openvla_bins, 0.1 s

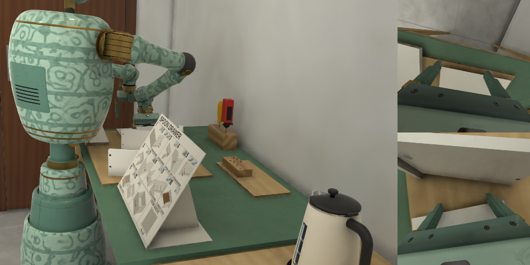R -222 36 1958, 12 96 -24, -93 3 -36, 100. L -349 -86 2205, -7 96 28, 93 -3 36, 100. Base. Camera 644, 7 -96 -28

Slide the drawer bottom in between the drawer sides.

127 128 131 128 128 128 231 128 128 128 128 128 128 231 128 128 128
